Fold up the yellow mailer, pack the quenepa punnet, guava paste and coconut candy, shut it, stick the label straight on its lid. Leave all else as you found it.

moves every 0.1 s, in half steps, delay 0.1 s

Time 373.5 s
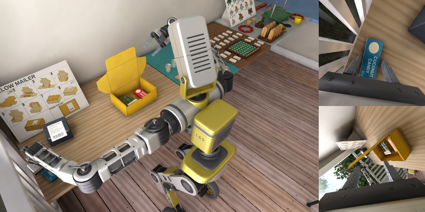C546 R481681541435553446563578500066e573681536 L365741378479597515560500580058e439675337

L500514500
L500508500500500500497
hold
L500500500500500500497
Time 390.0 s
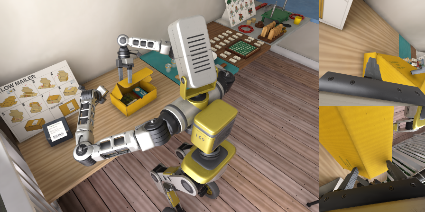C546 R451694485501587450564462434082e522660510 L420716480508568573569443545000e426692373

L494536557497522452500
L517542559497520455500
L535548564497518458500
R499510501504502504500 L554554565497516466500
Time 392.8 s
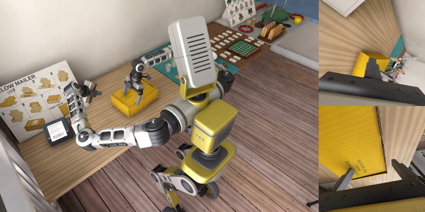C546 R456724481474594477569501428110e536666524 L413715484536570562535428560000e424689384

R558446598497500503500e585482540 L442482380484456504540
R564472612496500504460 L441490378490456501540e523468395
R566484615494500503460 L442496380496456501511
R566484615494500503460 L442498380504456501500
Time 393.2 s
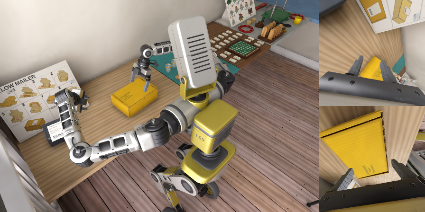C546 R468713500473593475569501428095e553662531 L399709455510580559513440579049e427682361

R565486616497500503461 L442502380511458500500
R565486616497500503500 L442508383521454504500
R565486616497500503500e562504506 L442516385535446510500
R552486595497500503500 L449528398541448513500
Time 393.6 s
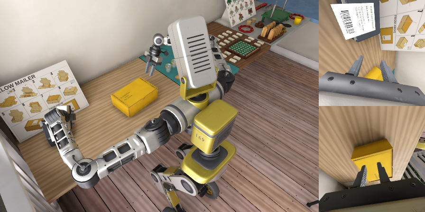C546 R482709525471591472569500428031e570666535 L386710430488575565488433574050e438675338

R528492548 L460540424537456514500
R507500513 L470550448530466513500
L476546459525472511500
L486528475514482508500
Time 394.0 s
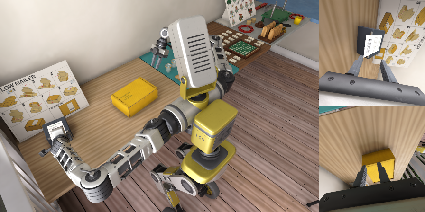C546 R490708538469590470569500428031e576666536 L378718413459553574475415547050e451667326

L496512490
hold
hold
L487512510504518490500
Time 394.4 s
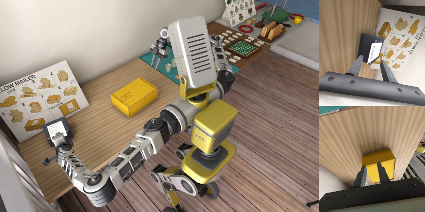C546 R489708538469591471569500428031e576666536 L376721410451547574475412539050e453669324

L477520523508536483500
L472512534510534487500
L476504535506518494460
L483500528501504499460
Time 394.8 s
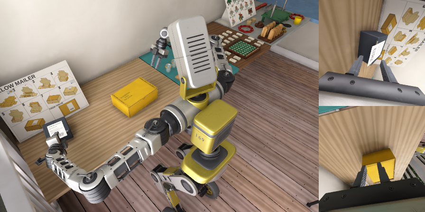C546 R489708537469591471569500428031e576666536 L373724413467547582474412540050e446675330

L492502514500500500460
L496496510501498501485
R499502501 L499502504
hold
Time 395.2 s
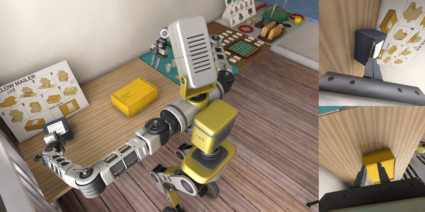C546 R489708538469591471569500428031e576666536 L370724418472546584475412540000e442675334

hold
L499488501
L494470506
L490452513
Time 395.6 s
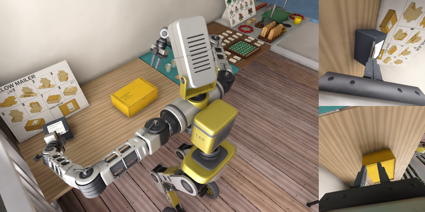C546 R489708538469591471569500428031e576666536 L370724418471546584474412540000e443675333

L487454518
L486456523
L487456521
L514462537
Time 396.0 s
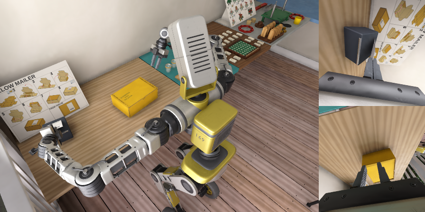C546 R489708537469591471569500428031e576666536 L368714421471546584475412540000e442675334

L557472557497496497500
L586478572496494496500
L595480575496492496500
L595484575496492496500
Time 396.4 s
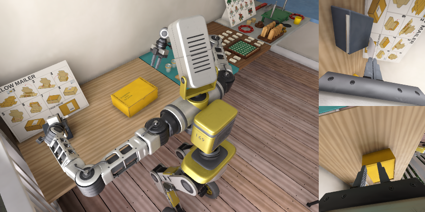C546 R489708537469591471569500428031e576666536 L377708432470548582473413541000e442674334

L593486576496492496500
L593488576496494496500
L593492576496494496500
L592494575496492496500
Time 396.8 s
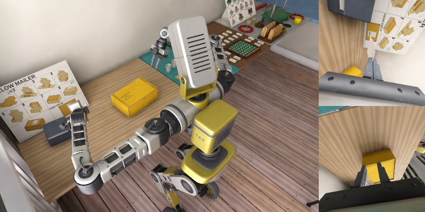C546 R489708537469591471569500428031e576666536 L398704448468552579468415542000e440674337

L592496575497492497500e452502568
L593496576497492497500
L593496576496492496500
L595500575496492496500
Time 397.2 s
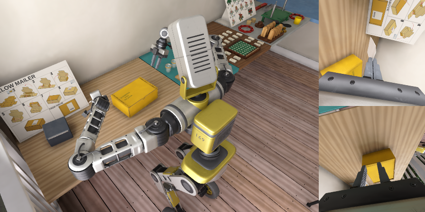C546 R489708537469591471569500428031e576666536 L418703464465555576465417543000e430675351

L595502575496494496500e463500630
L595504575496494496500e477516644
L593504576496492496500e494548656
L593506576496492496500e516572660
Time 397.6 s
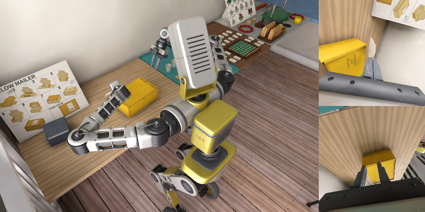C546 R489708537469591471569500428031e576666536 L438703480462558572460420544000e423677378

L596508576496494496500e541580660
L596508576496494496500e564586651
L596506576497494497500e586584640
L572504555497496497500e575558598
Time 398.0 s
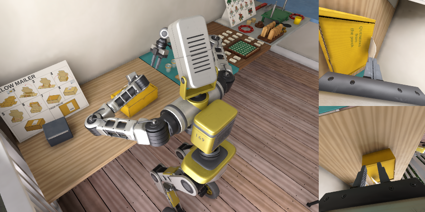C546 R489708537469591471569500428031e576666536 L458705497461562568455423544000e430693412

L535502524e540528542
Le508506508
L500500500501500501500
hold
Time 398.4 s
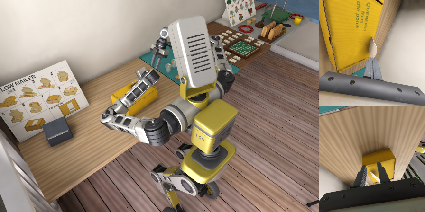C546 R489708537469591471569500428031e576666536 L467705504460563566453424544000e440701424

hold
R475508477506498494500 L507516490e508522494
R436520442514496486500 L520544477e523556486
R408528417518494482500 L523560475e533576479
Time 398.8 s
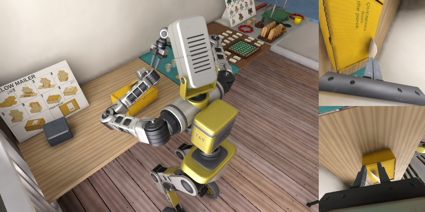C546 R488708536471591472569500428031e574666536 L468706503459563566453423544000e441703424

R402532411520494480500 L517560480e537576475
R408544414517494486500 L511548489e531560477
R417562417510496493500 L506534494e523540483
R442566439504500496500 L503520497e513520490
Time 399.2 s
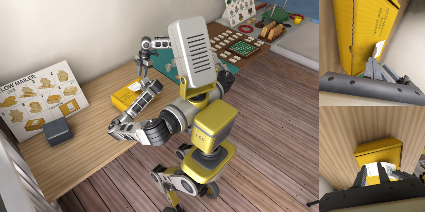C546 R468715518484597483573500431031e549663530 L472718499460563567453423544000e447718419

R473554473501500499500 L503508500500500500514
R494532497
L501500501e510508501
L503500500494500494500e520516506
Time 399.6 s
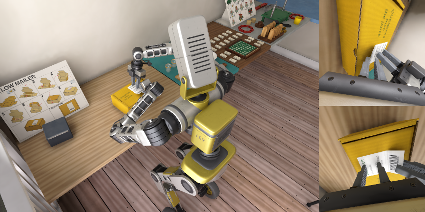C546 R460724510485598486573501432030e540666526 L472721499459562567454423544014e449720418

L503500500489500486500e523514511
L514500489480500477500
L530504470472500472500
L516482451476500476500e496486516
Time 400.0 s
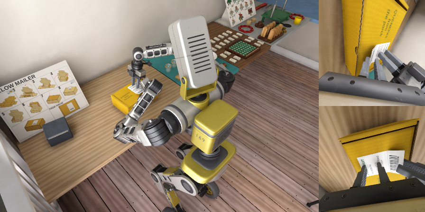C546 R460724510485598486573501432030e540666526 L473721498463568563449429548014e453723420

L475450435490500487526e432440486
R503508500 L434442425e404430449
R506486497497500497519 L409456424e419456419
R517476486 L400472425e442482400
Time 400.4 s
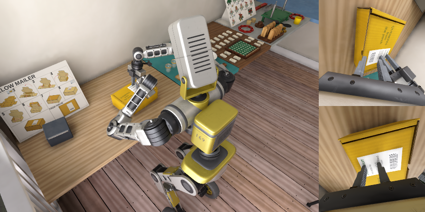C546 R460724510485598486573501432031e540666526 L470713485473580554440443556040e444715417

R533478473 L398478424e455486390
R533506473 L398480424e459476377
R516536487 L397482425e465460366
R504526496 L422486445e479464397
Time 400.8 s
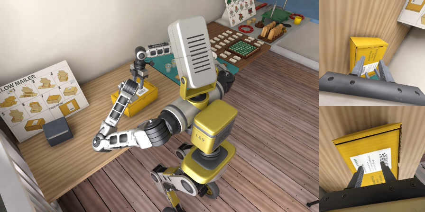C546 R464721506486598485573500432049e544664527 L452708471474580554440443556040e433711394

R503486497500500500481 L465494476
R514476486
R531478472 L500500500
R531506472
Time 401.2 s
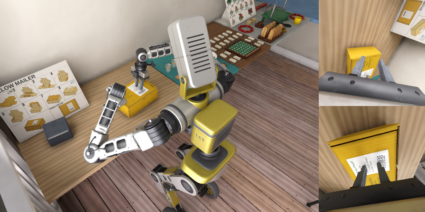C546 R467722504486598485573500431030e545664528 L439706462474580554440443556040e430706380

R516536487 L500500500
R508514508497500500500e510500504
R513450527494500503530
R525426554493500507500
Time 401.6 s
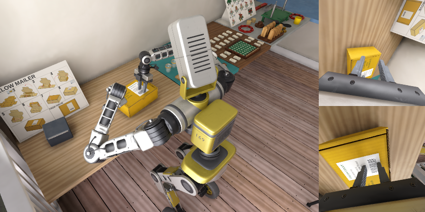C546 R471725500486598485573500431030e548664530 L439706461474580554440443556040e430706380

R541442581490498510500
R548468599487500510500
R551478605486500511500
R551478605487500513500
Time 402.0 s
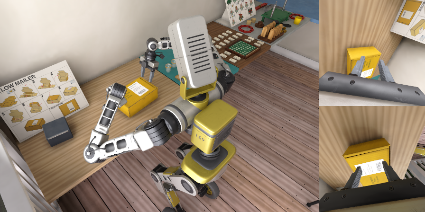C546 R479712517479595478573500432060e562663534 L439706462474580554440443556040e430706380

R551478605487500513500e558510507
R538484578490500510500
R517492534
R503500506
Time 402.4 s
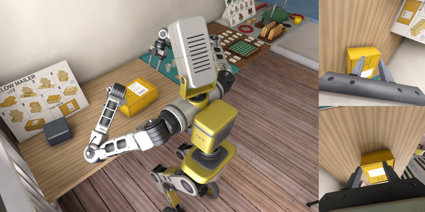C546 R489708537471591469573500431060e574666536 L439706462474580554440443556040e430706380

hold
hold
hold
hold
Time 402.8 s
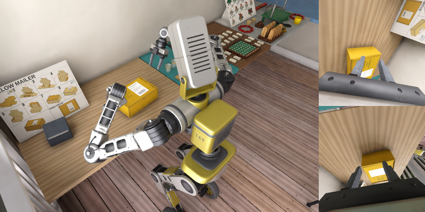C546 R489708538471591469573500432060e575666536 L439706462473580554440443556040e430706380

hold
hold
hold
hold
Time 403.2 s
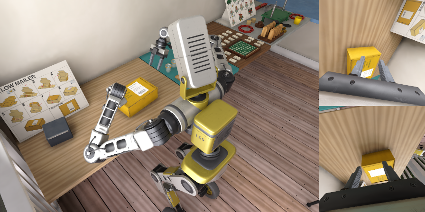C546 R489708538471591469573500432060e574666536 L439706462473580554440443556040e430706380

hold
hold
hold
hold
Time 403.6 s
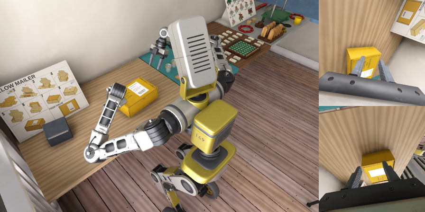C546 R489708538471591469573500432060e574666536 L439706462473580554440443556040e430706380

done
